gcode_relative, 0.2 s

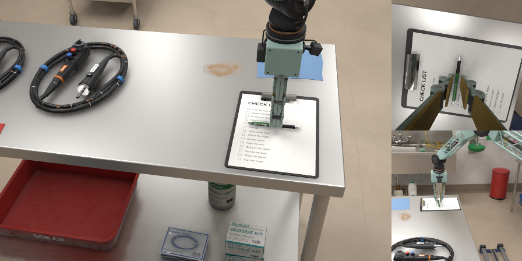R 690 -734 44, 1 0 -100, -100 -1 -1, 20. Base. Camera -272 -725 821, 74 16 -66, 19 -98 -3

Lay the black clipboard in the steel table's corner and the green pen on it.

G91 G1 X0.1 Y-0.2 Z33.5 A0.2 B0.3 C0.0 S60.5
